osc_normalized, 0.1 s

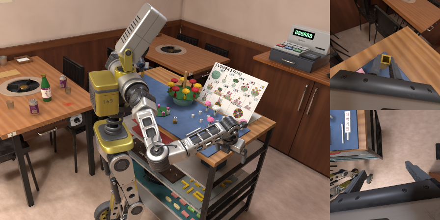R 363 -486 219, 37 21 -91, 49 -87 0, 110. L 429 805 74, 37 67 -64, 88 -48 0, 23. Base. Camera -341 -1259 1000, 38 78 -51, 92 -40 7

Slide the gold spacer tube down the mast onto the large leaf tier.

[0.000, 0.000, 0.000, 0.000, 0.000, 0.000, -1.00, 0.000, 0.000, 0.002, 0.000, 0.000, 0.000, 0.75, 0.000, 0.000, 0.000]
